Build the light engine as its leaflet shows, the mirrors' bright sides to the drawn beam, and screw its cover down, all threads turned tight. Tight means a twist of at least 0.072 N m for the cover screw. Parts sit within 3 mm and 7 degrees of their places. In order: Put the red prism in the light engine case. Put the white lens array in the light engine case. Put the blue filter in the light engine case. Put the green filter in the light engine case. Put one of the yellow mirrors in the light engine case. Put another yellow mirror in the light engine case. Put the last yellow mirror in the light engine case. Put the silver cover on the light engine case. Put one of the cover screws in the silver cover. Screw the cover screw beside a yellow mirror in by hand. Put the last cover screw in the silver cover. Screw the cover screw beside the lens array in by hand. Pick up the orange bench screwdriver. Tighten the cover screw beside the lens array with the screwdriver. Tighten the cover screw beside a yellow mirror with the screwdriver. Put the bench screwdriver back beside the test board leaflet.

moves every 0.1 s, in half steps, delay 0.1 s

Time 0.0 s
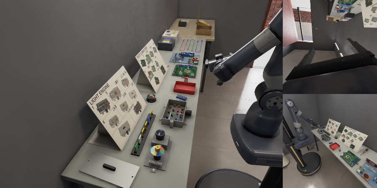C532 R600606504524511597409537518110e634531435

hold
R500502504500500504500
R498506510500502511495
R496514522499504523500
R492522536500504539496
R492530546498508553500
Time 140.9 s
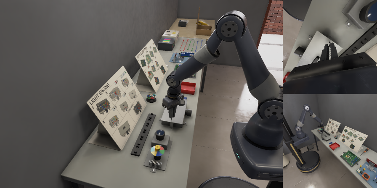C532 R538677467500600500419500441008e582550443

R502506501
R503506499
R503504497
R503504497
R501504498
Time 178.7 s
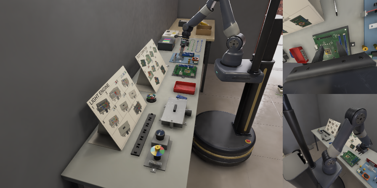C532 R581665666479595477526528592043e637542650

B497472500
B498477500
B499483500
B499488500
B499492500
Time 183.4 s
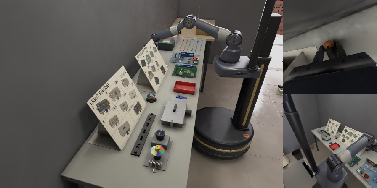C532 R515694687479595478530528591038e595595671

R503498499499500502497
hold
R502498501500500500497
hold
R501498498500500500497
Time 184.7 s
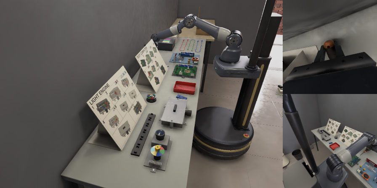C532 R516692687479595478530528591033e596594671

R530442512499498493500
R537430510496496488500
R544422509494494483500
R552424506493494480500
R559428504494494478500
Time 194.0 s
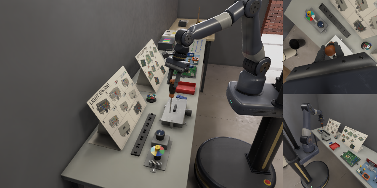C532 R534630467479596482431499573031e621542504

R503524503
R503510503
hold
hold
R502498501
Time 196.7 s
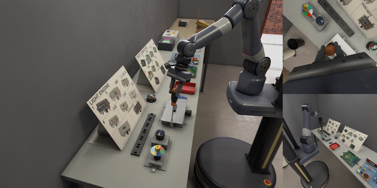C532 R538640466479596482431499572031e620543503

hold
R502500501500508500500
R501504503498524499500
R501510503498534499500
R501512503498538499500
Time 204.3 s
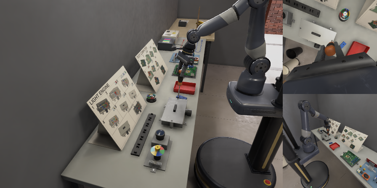C532 R554640521476597492466499594031e638534521

R502498501
hold
hold
R502500501
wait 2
R502500501500506500500
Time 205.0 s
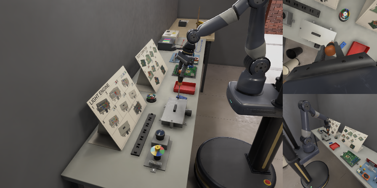C532 R554640521476597492466499594031e638534521

R502504501500520500500
R502508501500534500500
R500512504498538499500
R501512503498538499500
R501510503498538499500
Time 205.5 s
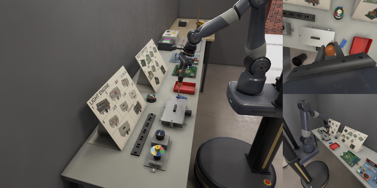C532 R554640521474596499494499600031e638534520

R501510503498538499500
R501508503498538499500
R501508503498540499500
R501508503498538499500
R502508501498538499500
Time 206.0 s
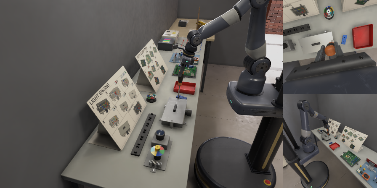C532 R554640522475596507526499597031e638534519

R502508501498540499500
R500508504496536499500
R499508504496526499500
R500508500498518499500
R504508501497514501500
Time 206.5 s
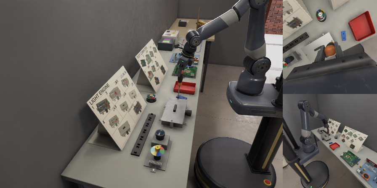C532 R553640522478597514553499585031e636534518

R500500500500496500500
hold
hold
hold
hold
R502488501
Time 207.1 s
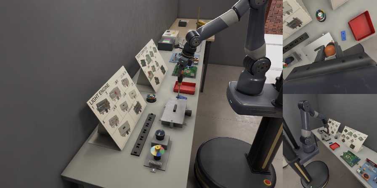C532 R553640522478597514552499586031e636534518

R501474503
R497456514496500499500
R495446528493496497500
R483458558486490492500
R474476586481486488500
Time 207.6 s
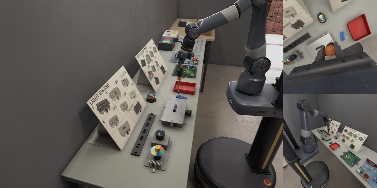C532 R552630528481598508549503587031e638534521

R466492607476484486500
R468498608475482488500
R469500610474482490500
R470498602476482490500
R473498584480484492500
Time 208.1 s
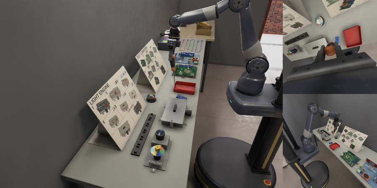C532 R543629555493598483537518591031e624540533

R481500570483488495500
R490498548488492497500
R493498529493496497500
R496498511
hold
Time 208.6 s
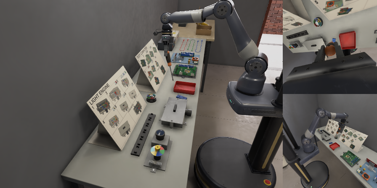C532 R538629569500596471530528591031e611552547

hold
hold
hold
B500498500
B500492500
B500484500
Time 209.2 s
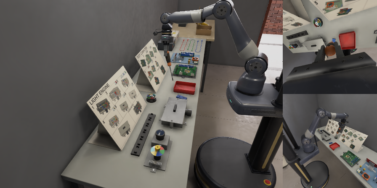C532 R538629569500596471530528591031e611552547

B500475500
B500467500
B501459500
B501453500
B500447501
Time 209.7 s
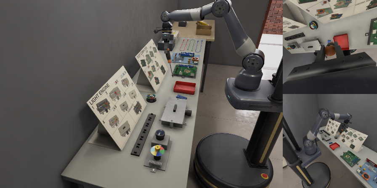C532 R540629584500596471530528591031e613552562

R504498501 B500442501
B501437500
B501435500
B500431500
B500431500
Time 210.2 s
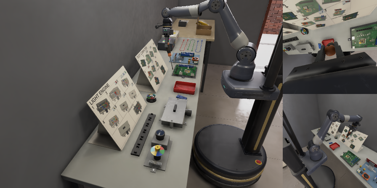C532 R544629621500596471530528591031e618552602

B501430500
B501433501
B500435501
B500437500
B501441500
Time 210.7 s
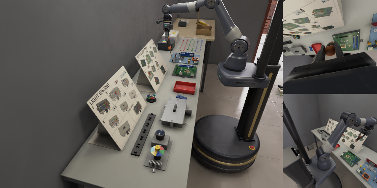C532 R549629657500596471530528591031e622552639

B501447500
B500454500
B500461500
B500467500
B500475500
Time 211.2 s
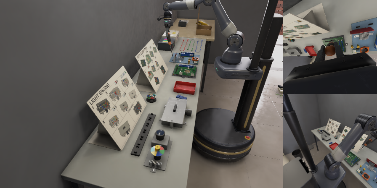C532 R552629682500596471530528591031e625552660

B500484500
B500492500
hold
hold
hold
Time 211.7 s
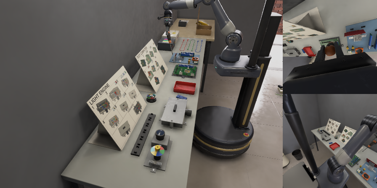C532 R553629690500596471530528591031e626552668

hold
R503508499
R501522498
R500544496
R500562494
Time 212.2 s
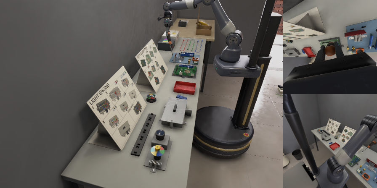C532 R553633689500596471530528591031e625553668

R500570494
R500572496
R500562496
R496552499
R479540504501500503500
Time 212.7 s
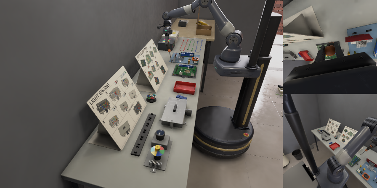C532 R552651688500596471530528591031e619558670

R460532508502502505500
R444530510503502508500
R435532513503502510500
R433540512503502510500
R436544509504504510500
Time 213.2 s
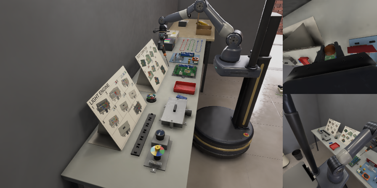C532 R538661690494596472530528591032e610570673

R439548508504504510500
R442548505504502510500
R445556502504502510500
R454560497506504513500
R464562492506504513500
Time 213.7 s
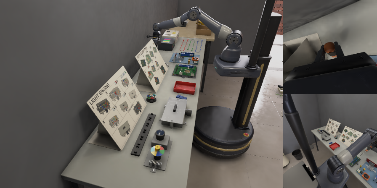C532 R523674691487596475530528591032e602583674

R468564489504502510500
R475556488503502508500
R481544488
R489532489500500504500
R495524491
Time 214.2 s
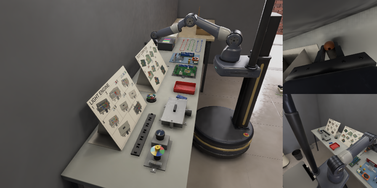C532 R515691688480595478530527592032e596595673

R500512496
hold
hold
hold
R500498500502500501513
hold
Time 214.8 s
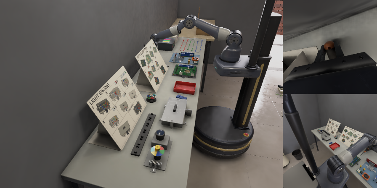C532 R514693687479595478529528591031e596596673

hold
hold
R504494501
R506486502
R509472506
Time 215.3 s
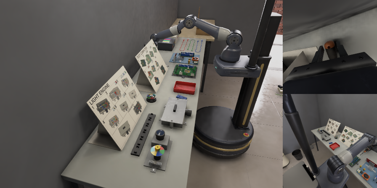C532 R514693688479595479529527592044e596595672

R511454511
R514440512
R518432514
R528428511504502501504
R540424507509502504500
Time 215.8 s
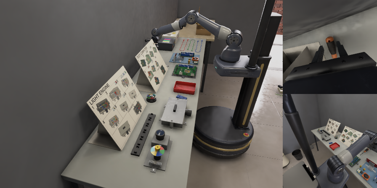C532 R518678691478595479530527592044e602581673

R555426496515502506509
R569430489522504509500
R576434483526504510508
R577438481526504510500
R569446483524504510504
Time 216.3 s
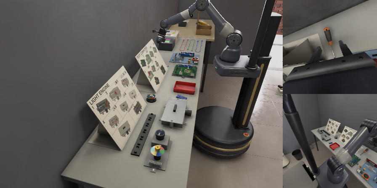C532 R535659689470595498531512594064e621554662

R558456484521504506500
R543468489514502503500
R526478493507500503500
R514488497504500501500
hold
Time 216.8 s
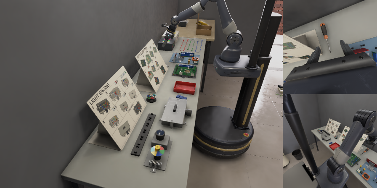C532 R546649686464593512532500595068e632544656

R502500501500500500503
hold
hold
R502498501
hold
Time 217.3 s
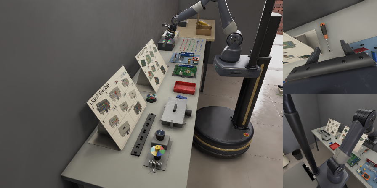C532 R547649686464593512532500595071e632544656

hold
hold
hold
hold
hold
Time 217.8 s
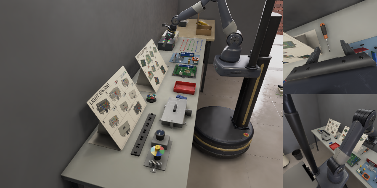C532 R547649686464593512532500595071e632544656

hold
